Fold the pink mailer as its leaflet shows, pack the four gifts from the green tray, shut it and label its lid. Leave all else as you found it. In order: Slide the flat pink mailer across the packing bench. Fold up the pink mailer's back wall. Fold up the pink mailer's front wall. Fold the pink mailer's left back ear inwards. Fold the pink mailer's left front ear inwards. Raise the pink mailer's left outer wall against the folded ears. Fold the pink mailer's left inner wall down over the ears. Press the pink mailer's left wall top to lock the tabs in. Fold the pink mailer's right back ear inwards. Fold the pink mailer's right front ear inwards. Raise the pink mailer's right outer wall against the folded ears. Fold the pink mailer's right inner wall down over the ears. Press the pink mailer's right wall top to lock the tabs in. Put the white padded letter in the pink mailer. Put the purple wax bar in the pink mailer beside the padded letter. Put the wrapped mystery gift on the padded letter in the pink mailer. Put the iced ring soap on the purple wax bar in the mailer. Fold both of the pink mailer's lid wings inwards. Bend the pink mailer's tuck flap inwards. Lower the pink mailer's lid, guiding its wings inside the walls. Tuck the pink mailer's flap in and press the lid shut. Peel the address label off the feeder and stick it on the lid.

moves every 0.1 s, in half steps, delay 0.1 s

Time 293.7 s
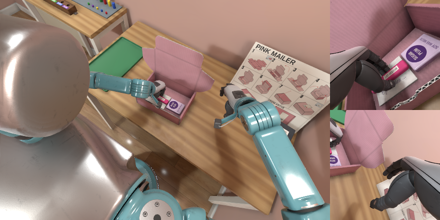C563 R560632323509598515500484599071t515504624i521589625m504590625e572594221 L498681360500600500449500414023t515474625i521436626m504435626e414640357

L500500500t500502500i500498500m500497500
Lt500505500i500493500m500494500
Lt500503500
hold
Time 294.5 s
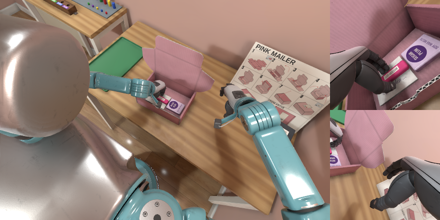C563 R560633323509598515500484599071t515504624i521589625m504590625e572594221 L498678360500600500449500414034t515478625i521429626m504429626e415640358

L496408503t500507500i500493500m500493500
L486408504t500512500i500488500m500488500e512468525
L457430510500502500500t500516500i500484500m500484500e478474530
L426458517500506500500t500514500i500486500m500486500e438484529
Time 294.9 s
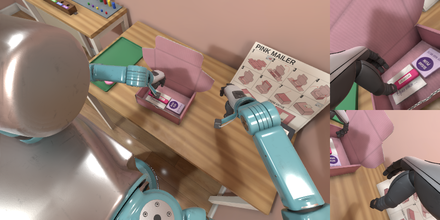C563 R560633323509598516500484599071t515504624i521589625m504590625e572594221 L494660361501600500449500414056t515488625i522417626m504418626e415634363

L406478522500508502500i500492499e409490526
L403488525500510502500e396486519
L403494528498510500500e385480515
L404498534498512500500e378470508
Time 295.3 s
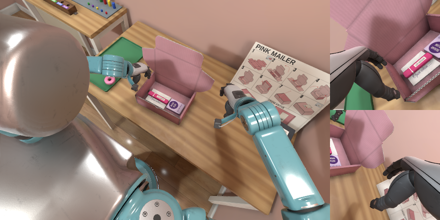C563 R560633323509598516500484599071t515504624i521589625m504590625e572594221 L474656366500600500443500418073t515497625i522410625m504409626e393631367

L407502540500514502500e373458501
L409506544500514502500
L410508546500516500500
L412510549500518500500
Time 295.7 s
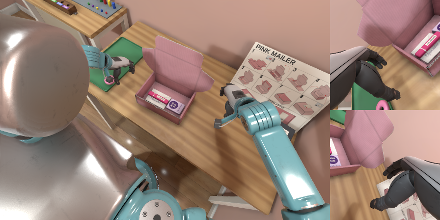C563 R560632323509598516500484599071t515504624i521589625m504590625e572594221 L454657375500600500434500425073t515498625i522409625m504409626e365620365

L413512551500518500500
L415514551500516500500
L424528546500514500500
L439542537500512500500
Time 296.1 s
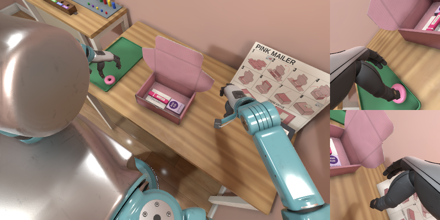C563 R560632323509598516500484599071t515504624i521589625m504590625e572594221 L436661385500600500425500433073t515498625i522409625m504409626e346602358

L465532521500508500500
hold
hold
hold
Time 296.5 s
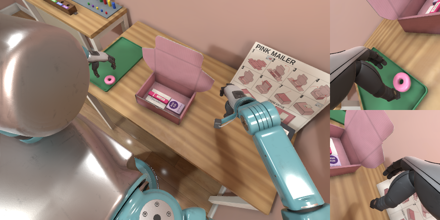C563 R560633323509598515500484599071t515504624i521589625m504590625e572594221 L432665387500600500423500436073t515498625i522409625m504409626e344599356

L500500500
L500506500
L502534498
L503562495
L501564496
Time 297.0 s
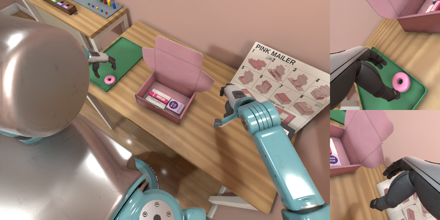C563 R560632323509598516500484599071t515504624i521589625m504590625e572594221 L432670387500600500423500436073t515498625i522409625m504409626e345602356

L500550498
L500540498
L500534500
L500520500
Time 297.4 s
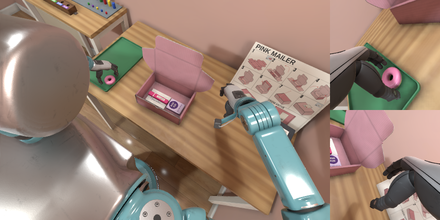C563 R560632323509598516500484599071t515504624i521589625m504590625e572594221 L432680387500600500423500436073t515498625i522409625m504409626e346608356

hold
hold
Lt500499500i500504501m500503500
Lt500493500i500510501m500508500
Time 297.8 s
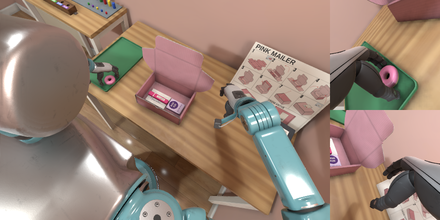C563 R560632323509598516500484599071t515504624i521589625m504590625e572594221 L432682387500600500423500436073t515497625i522410625m504409626e346608356

Lt500490500i500512500m500512500
Lt500490500i500509500m500511500
Lt500492500i500503500m500506500
Lt500502500m500501500
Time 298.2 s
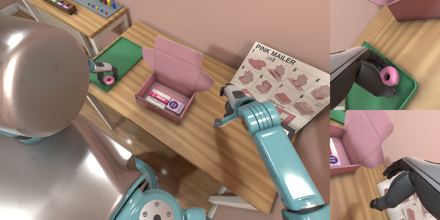C563 R560633323509598515500484599071t515504624i521589625m504590625e572594221 L432682387500600500423500436052t515488625i522421626m504421626e346608356

Lt501499499i499504499m500501499
Lt501494499i499507499m500502499
L500498500t501490499m500503499
L500478500
L500458500t500489499i500508499m500505499
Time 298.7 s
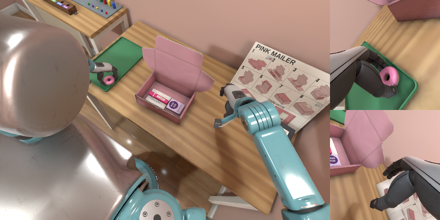C563 R560633323509598515500484599071t515504624i521589625m504590625e572594221 L432682387500600500423500436051t515488624i521422625m504422625e346607356

L500448500i500509499
L500450500
L500468500t500489499
hold
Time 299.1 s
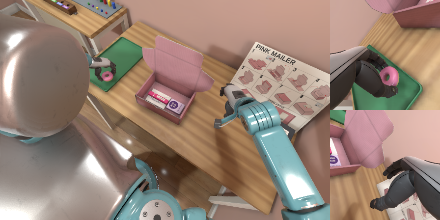C563 R560632323509598516500484599071t515504624i521589625m504590625e572594221 L432671387500600501423500436050t515488624i521423625m504423625e345602356

L500500500
hold
hold
L511458494
L528422486500498500500
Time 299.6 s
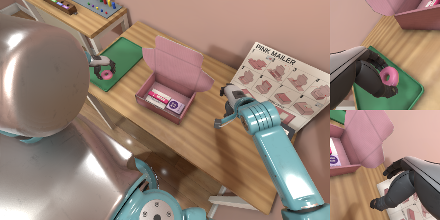C563 R560633323509598515500484599071t515504624i521589625m504590625e572594221 L432670387500600500423500436050t515488624i521423625m504423625e345601357

L556432469500496500500
L580464454498496500500e564570533
L593482448500496500500e588588537
L597488445500496500500e606588535
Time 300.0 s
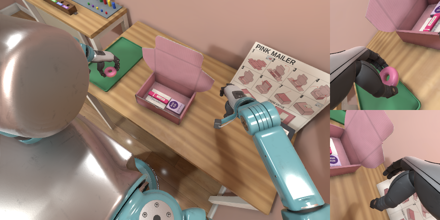C563 R560632323509598515500484599071t515504624i521589625m504590625e572594221 L445658379500600500425500434050t515488624i521423625m504423625e356613363

L599490445500494500500e619580529
L599490447
L600494451500496500500
L602496453
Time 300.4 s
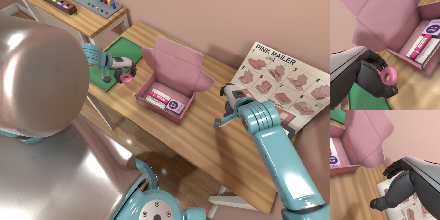C563 R560632323509598515500484599071t515504624i521589625m504590625e572594221 L467656368500600500427500432050t515488624i521423625m504423625e383628367

L602498455500498500500
L603500457
L605502458e617508483
L605502458502500498500e610500478
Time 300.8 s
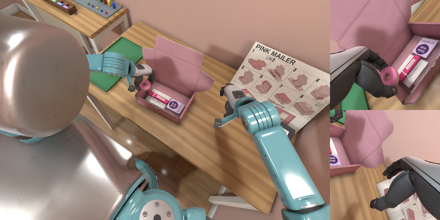C563 R560633323509598515500485599071t515504624i521589625m504590625e572594221 L489656359499600500428499430050t515488624i521423625m504423625e409632365

L603500459502498498500e605496470
L601504461e598494465
L592522466
L577546472
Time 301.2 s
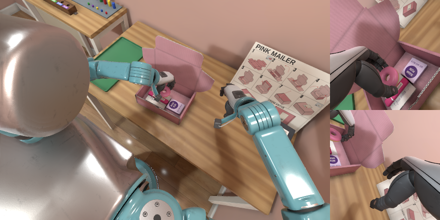C563 R560633323509598515500485599071t515504624i521589625m504590625e572594221 L511657351500600500429500430050t515488624i521423625m504423625e430632358

L548570481
L521584491
L504578497
L500560500t500491499i500506499m500503499
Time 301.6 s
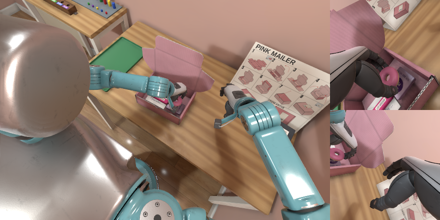C563 R560632323509598515500484599071t515504624i521589625m504590625e572594221 L520672347500600500429500430050t515488624i521423625m504423625e433636352

L500532500t500497500i500502500m500501500
Lt500501500i500499500m500499500
Lt500501500i500498500m500498500
L498500500t500502500i500498500m500498500
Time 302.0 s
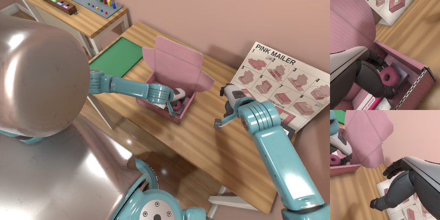C563 R560632323509598515500484599071t515504624i521589625m504590625e572594221 L520677347500600500429500430053t514490624i521422626m504422625e432638351

Lt500502500i500498500m500497500
Lt500505500i500493500m500493500
Lt500506500i500491500m500491500
Lt501503500
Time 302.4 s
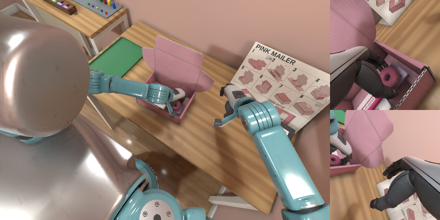C563 R560633323509598515500484599071t515504624i521589625m504590625e572594221 L519678347500600500429500430061t514493624i522417626m504417625e432638351

hold
L500496500
L500472500e508484511
R500500500500498500500 L500442502t500501500i500498500m500499500
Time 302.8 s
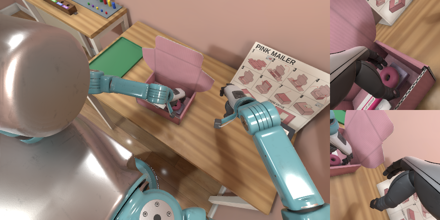C563 R560633323509598515500484599071t515504624i521589625m504590625e572594221 L519677347500600500429500430068t515495624i522412626m504412625e432637352

R497496505504488499500 L498418502500502500500
R492494511506478501500 L495406505500508498500
R490492514506472501500 L486420512501518496500
R490494516506472501500 L477446522505528493500
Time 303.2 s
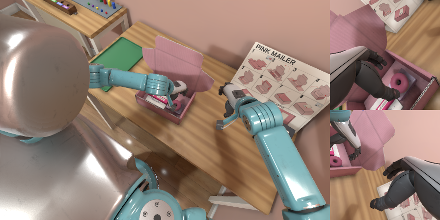C563 R559632325507598519489482598071t515504624i521589625m504590625e572594222 L519659348502600501426502433071t515496624i522410626m504411625e432631357

R490492516508472501500 L471464524505534491500
R490492514508470501500 L471474524504534489500
R490492514506470501500 L471476524504534489500
R492494515506472501500 L471476524505534491500e439482535
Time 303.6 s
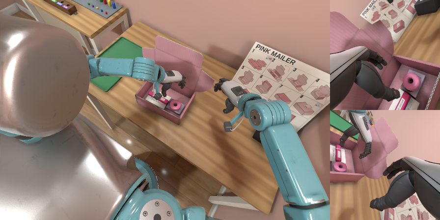C563 R556630328501597525469477592071t515504624i521589625m504590625e572595224 L513652353509600503412510453071t515496624i522410626m504411625e420629365

R492494515506472499500 L471476524505534491500e438478533
R490494514508470499500 L473476524504534489500
R490492514508470501500 L471476524504536489500
R490494514506470501500 L471476524505536491500
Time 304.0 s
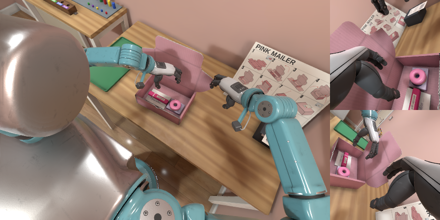C563 R554628331495595530450472582071t515504624i521589625m504590625e573598229 L507646358517598504404518477071t515496624i522410626m504411625e407625371

R492494515506472501500 L471476524505534491500
R492494515506472501500 L472476526504534489500
R492492513506472501500 L472476526504534489500
R490494514506470499500 L472476526505534491500
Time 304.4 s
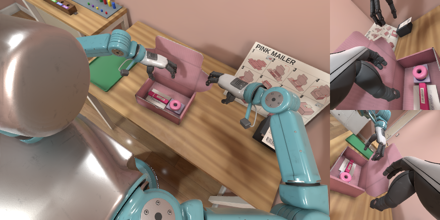C563 R552627335487594532434468568071t515504624i521589625m504590625e573600235 L501641363525597502403525503071t515496624i522410626m504411625e396620374

R490494516506470499500 L474476526505534491500
R490494516506472501500 L473478524505536491500
R490492516506472501500e498502541 L471478524504536489500
R492492515508472501500e496500543 L472476526504534489500
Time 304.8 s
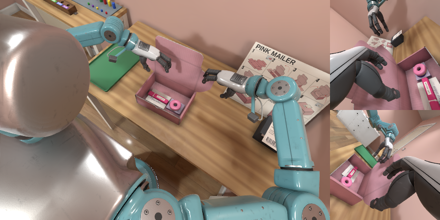C563 R549625338480592533422464551071t515504624i521589625m504590625e572602244 L496636369532595499409531528071t515496624i522410626m504411625e389616375

R492492515508472501500 L472476526505534491500
R490494514506470501500 L473476524505536491500
R490494516506470501500 L473476524504536489500
R490494518506472501500 L474476526506534489500
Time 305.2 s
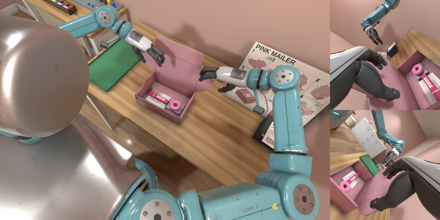C563 R547624341472590533413462531071t515504624i521589625m504590625e570603254 L490630374538592493422537551071t515496624i522410626m504411625e388614375

R492494517506472499500 L474476526507534491500
R492494517506472499500 L474476526505536491500
R493494523506472499500 L474478528505536491500
R494496529506472501500 L480480531507534491500
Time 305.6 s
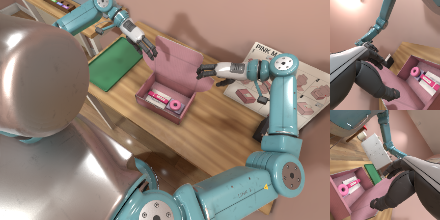C563 R545622344465588531409460510071t515504624i521589625m504590625e566602267 L484625379543589486441540570071t515496624i522410626m504411625e392613377

R499500545504478501500 L504486540505528491500
R503504558504484499500 L526494551503522493500
R502504544502490498500 L526500539502512498500
R503502518 L513500516502504500500
